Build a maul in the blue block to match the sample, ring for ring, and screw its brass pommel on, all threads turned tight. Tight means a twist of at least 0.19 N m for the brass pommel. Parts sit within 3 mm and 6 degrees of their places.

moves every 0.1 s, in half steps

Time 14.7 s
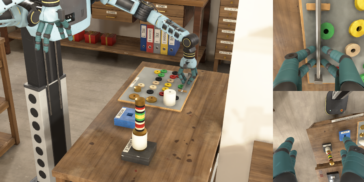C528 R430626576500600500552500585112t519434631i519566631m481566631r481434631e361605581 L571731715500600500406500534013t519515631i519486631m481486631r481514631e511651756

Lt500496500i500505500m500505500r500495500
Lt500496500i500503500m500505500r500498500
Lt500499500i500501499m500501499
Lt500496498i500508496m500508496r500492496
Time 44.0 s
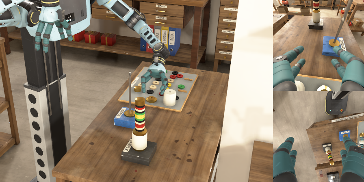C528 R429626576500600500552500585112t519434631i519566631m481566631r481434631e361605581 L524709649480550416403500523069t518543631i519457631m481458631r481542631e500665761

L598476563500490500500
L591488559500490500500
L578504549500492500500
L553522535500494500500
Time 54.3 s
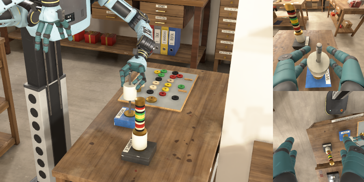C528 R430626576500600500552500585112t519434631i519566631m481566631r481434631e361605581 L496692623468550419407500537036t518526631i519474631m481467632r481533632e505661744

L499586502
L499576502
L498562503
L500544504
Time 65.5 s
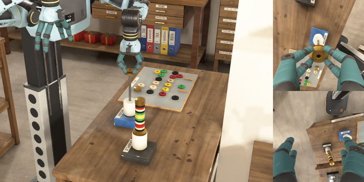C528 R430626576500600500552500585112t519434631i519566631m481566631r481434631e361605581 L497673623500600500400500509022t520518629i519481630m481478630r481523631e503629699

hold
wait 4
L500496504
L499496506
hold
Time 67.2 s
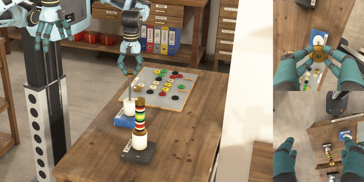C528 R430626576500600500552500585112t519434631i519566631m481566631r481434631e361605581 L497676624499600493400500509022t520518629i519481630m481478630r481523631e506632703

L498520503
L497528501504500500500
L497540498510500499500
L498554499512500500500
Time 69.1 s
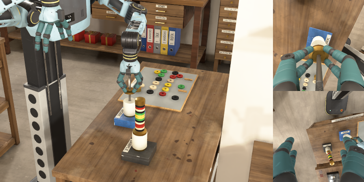C528 R430626576500600500552500585112t519434631i519566631m481566631r481434631e361605581 L496696624500600500400500509022t520519629i519481630m481478630r481523631e501639700

Lt498514502i500487501m500490501r500509500
L498496503t499512502i500486502m500489501
Lt500504500i500493500m500494500
Li500498500m500498500r500502500
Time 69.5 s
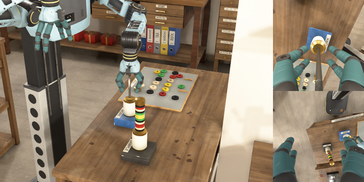C528 R429626576500600500552500585112t519434631i519566631m481566631r481434631e361605581 L496695624500600500400500509047t519531631i519468631m481469631r481531631e501639700

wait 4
L500496504
hold
hold
L499498502
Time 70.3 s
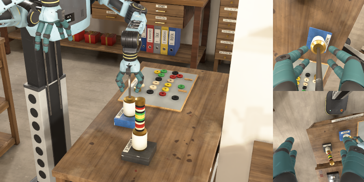C528 R429626576500600500552500585112t519434631i519566631m481566631r481434631e361605581 L496695624500600500400500509047t519531631i519468631m481469631r481531631e501638700

hold
hold
L499476506t500495500i500505500m500505500r500496500
L501458514
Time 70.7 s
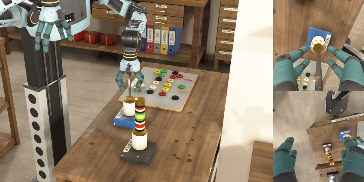C528 R429626576500600500552500585112t519434631i519566631m481566631r481434631e361605581 L496693624500600500400500509042t519529631i519470631m481471631r481530631e501638700

L503454550t500495500i500505500m500505500r500496500
L508468590t500496500i500505500m500504500r500496500
L514490621i500505499m500506499r500495499e558508607
L521510632502502501500t500489497i500517495m500518495r500483496
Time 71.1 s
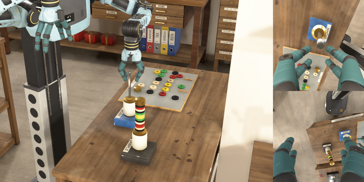C528 R429626576500600500552499585112t519434631i519566631m481566631r481434631e361605581 L498688639501600499400501509031t519524631i519476630m481477631r481524630e509638712

L528534627502504501500t500497499i500506499m500506499r500495499
L536552618502504501500t500502501i500497501m500496501r500502501
L541566609502506501500
L545574607503506502500
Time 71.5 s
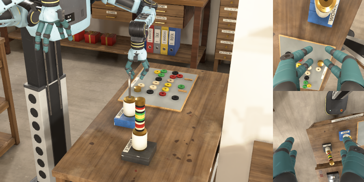C528 R429626576500600500552499585112t519434631i519566631m481566631r481434631e361605581 L505698659501600499401501512029t519523631i519478630m481478631r481522630e515642733

L547578603502508501500
L548578601502506501500e496508592
L548576601500506500500
L547576599500506500500
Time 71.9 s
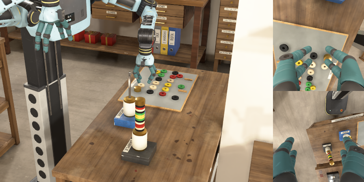C528 R430626576500600500552500585112t519434631i519566631m481566631r481434631e361605581 L513710674500600500401500516031t519524631i519476631m481476631r481523631e515644750

L541580588500506500500
L533580575501506498500
L522574550
L513562530
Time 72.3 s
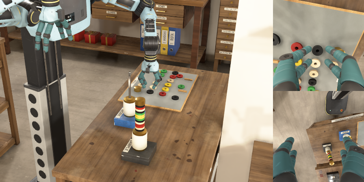C528 R430626576500600500552500585112t519434631i519566631m481566631r481434631e361605581 L520725688500600500402500520032t519524631i519476631m481476631r481524631e512646760

L505538515
hold
hold
hold
hold
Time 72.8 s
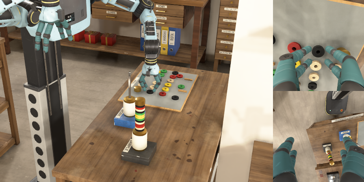C528 R430626576500600500552500585112t519434631i519566631m481566631r481434631e361605581 L521729689500600500402500520032t519524631i519476631m481476631r481524631e511648760

L499500502
L498500499
L498502499
hold
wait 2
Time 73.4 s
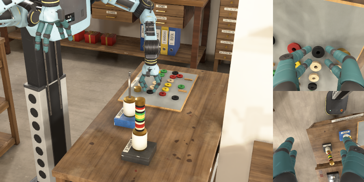C528 R430626576500600500552500585112t519434631i519566631m481566631r481434631e361605581 L521729689500600500402500520032t519524631i519476631m481476631r481524631e511648760

L500512500t500495500i500504500m500505500r500496500
L500524500
L500522500t500494500i500504500m500505500r500496500
Lt500494500i500504500m500505500r500496500
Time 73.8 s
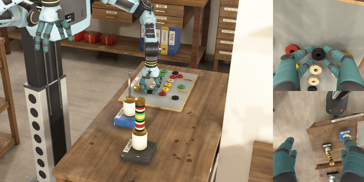C528 R430626576500600500552500585112t519434631i519566631m481566631r481434631e361605581 L521732688500600500402500520023t519519631i519480631m481480631r481520631e511649759

Lt500495500i500504500m500505500r500496500
Lt500494500i500504500m500505500r500496500
Lt500494500i500504500m500505500r500496500
Lt499500500i500504501m500500499r500496501
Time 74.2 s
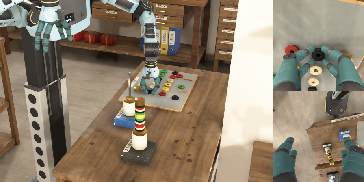C528 R429626576500600500552500585112t519434631i519566631m481566631r481434631e361605581 L521732688500600500402500520014t519513632i519484631m481484632r481516631e511649759

Lt500501499i500504500m500500499r500501500
Lt500493497i500507497m500510496r500492497
Lt500486495i500515493m500520493r500484493
Lt500482492i500521489m500525488r500476488
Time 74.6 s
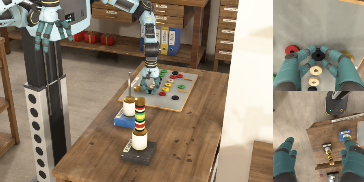C528 R430626576500600500552500585112t519434631i519566631m481566631r481434631e361605581 L521732688500600500402500520007t519511630i519488630m481486630r481514630e511649759

Lt499486494i500518491m500522490r500480491
L499500502t499488494i500517491m500520490r500482491
L497480501i500518491m500521490r500481491
L494456494e508480502
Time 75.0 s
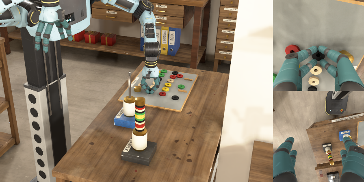C528 R430626576500600500552500585112t519434631i519566631m481566631r481434631e361605581 L521731688500600500402500520001t520507629i519490629m481489630r481511629e511649759

L489424475497498501500e515472495
L480404451
L470396432495496501500
L464394422495496501500
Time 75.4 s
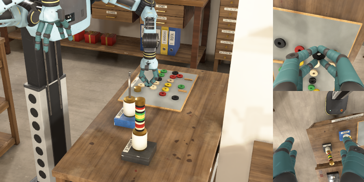C528 R430626576500600500552500585112t519434631i519566631m481566631r481434631e361605581 L518716681500600498402501518000t521505628i519491629m481491629r481512630e514644756

L465396417495494501500
L463398416495494501500
L462398418495494501500
L462396418495496501500e512470424
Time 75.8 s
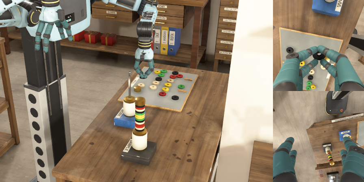C528 R430626576500600500552500585112t519434631i519566631m481566631r481434631e361605581 L511698666500600495401501515000t521504628i519491629m481492629r481512630e516641745

L464396419494496503500e508466422
L465398417494496503500e504462417
L464398419493494500500
L464400419493494500500
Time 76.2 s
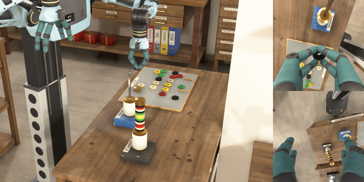C528 R430626576500600500552500585112t519434631i519566631m481566631r481434631e361605581 L505680651499600491401500512000t521504628i519491629m481492629r481512630e517635731

L465412417
L467430417495498501500
L472456428
L481476445
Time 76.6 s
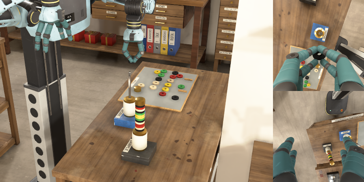C528 R429626576500600500552500585112t519434631i519566631m481566631r481434631e361605581 L499667636499599489400500510000t521504628i519491629m481492629r481512630e513629715

L488492465
L494496483
L497498494
hold
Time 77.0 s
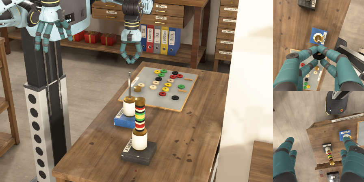C528 R429626576500600500552500585112t519434631i519566631m481566631r481434631e361605581 L497666631499599488400500510000t521504628i519491629m481492629r481512630e511628711

hold
hold
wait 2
L499498506
L500498507
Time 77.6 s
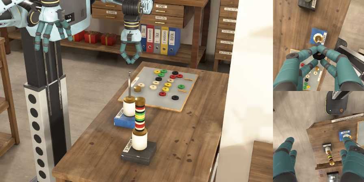C528 R429626576500600500552500585112t519434631i519566631m481566631r481434631e361605581 L497666630499599488400500510000t521504628i519491629m481492629r481512630e511628711

hold
hold
hold
L499510478
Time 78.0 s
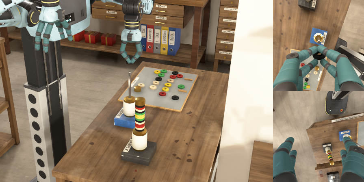C528 R429626576500600500552500585112t519434631i519566631m481566631r481434631e361605581 L497666631499599488400500510000t521504628i519491629m481492629r481512630e511628711

L496520459
L497526461
L498524480
L499520497
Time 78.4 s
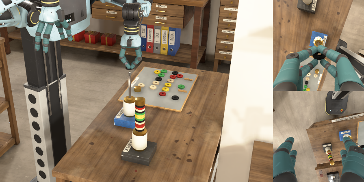C528 R429626576500600500552500585112t519434631i519566631m481566631r481434631e361605581 L497670624498599489400500510000t521504628i519491629m481492629r481512630e508629706

L500516504
L500516504
L500518504
L499520506
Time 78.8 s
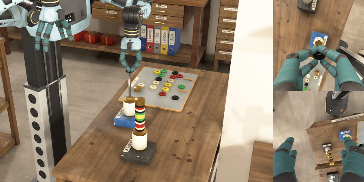C528 R430626576500600500552500586112t519434631i519566631m481566631r481434631e361605581 L497672625499599488400500510000t521504628i519491629m481492629r481512630e508631706

L498520508
L498520508
L499522506e501504503
L500524504501498498500
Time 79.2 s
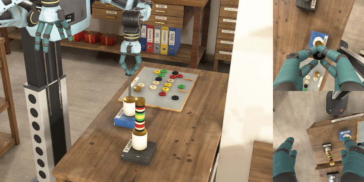C528 R429626576500600500552500585112t519434631i519566631m481566631r481434631e361605581 L497677625499599488400500510000t521504628i519491629m481492629r481512630e508632707

L499528502503498499500
L497538501507500500500
L498550499510500499500
L498566499513500498500
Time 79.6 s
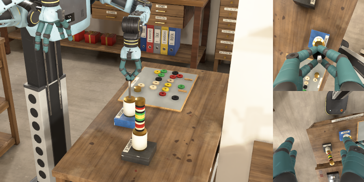C528 R429626576500600500552500585112t519434631i519566631m481566631r481434631e361605581 L497683625499600492400500509000t521504628i519491629m481492629r481512630e507634705

L498574499514500499500
L497564501512500500500
L499542502507500500500
L499520502
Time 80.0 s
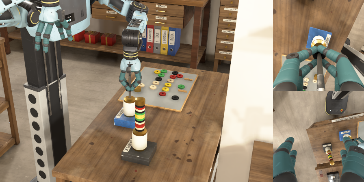C528 R430626576500600500552500585112t519434631i519566631m481566631r481434631e361605581 L497695624499600500400500509000t521504628i519491629m481492629r481512630e502638701

hold
L498500503
hold
hold
L498498503500502500500t498492496i500516492m500517491
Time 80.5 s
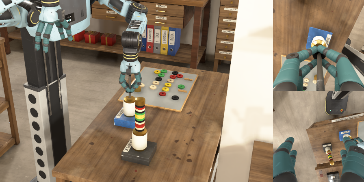C528 R430626576500600500552500585112t519434631i519566631m481566631r481434631e361605581 L497696624500600500400500509000t521504628i519491629m481492629r481512630e502638701

L498498503500504500500t498498498i500509495m500510494r500487493
L498496503500506500500t498510502i500495501m500496500r500501499
L501496503500508500500t498519503i500486502m500485501r500511500
L501496503500508500500t498520503i500483503m500483502r500512501
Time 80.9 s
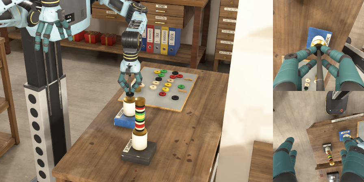C528 R429626576500600500552500585112t519434631i519566631m481566631r481434631e361605581 L497696624500600500401500513016t520517630i519485630m481485630r481517630e502638701

L500494504t498513502i500487502
L499478506500504500500t499504501i500494501m500494501r500505501
L499460513
L503458548t500499500e533484540
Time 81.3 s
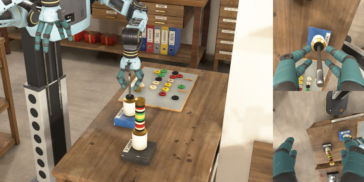C528 R429626576500600500552500585112t519434631i519566631m481566631r481434631e361605581 L497692625500600500401500515032t519524631i519476631m481476631r481524631e503637701

L506470589
L515488619
L521506632
L529526630
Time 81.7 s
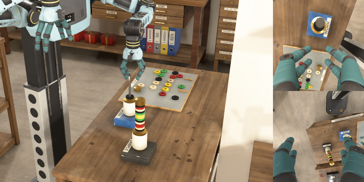C528 R430626576500600500552500586112t519434631i519566631m481566631r481434631e361605581 L500690645500600499401500516032t519524631i519476631m481476631r481524631e512637718

L534542621e526514612
L541554613
L546560609
L548564609
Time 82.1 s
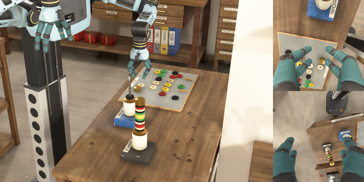C528 R429626576500600501552499585112t519434631i519566631m481566631r481434631e361605581 L508699664500600500401500516032t519524631i519476631m481476631r481524631e516640738

L548564609
L547564610
L547564608501502498500
L548564606e481494586
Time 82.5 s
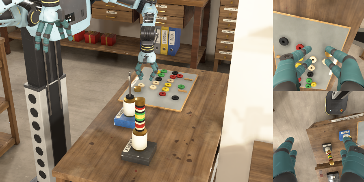C528 R430626576500600500552500585112t519434631i519566631m481566631r481434631e361605581 L515709681499600500401500516032t519524631i519476631m481476631r481524631e515642756

L547564603e479492576
L541566593
L535570580
L522568554
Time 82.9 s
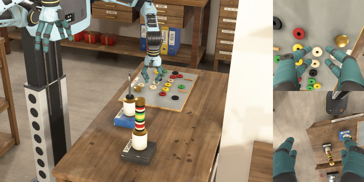C528 R430626576500600500552500585112t519434631i519566631m481566631r481434631e361605581 L524723698500600500401500516032t519524631i519476631m481475631r481524631e511641768

L512558532
L504536514
hold
L499502502
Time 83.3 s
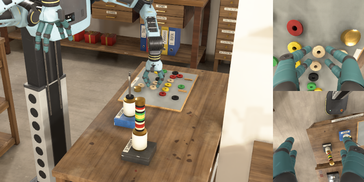C528 R430626576500600500552500585112t519434631i519566631m481566631r481434631e361605581 L525729701500600500401500516032t519524631i519476631m481475631r481524631e510643769

hold
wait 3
L498498499
hold
hold
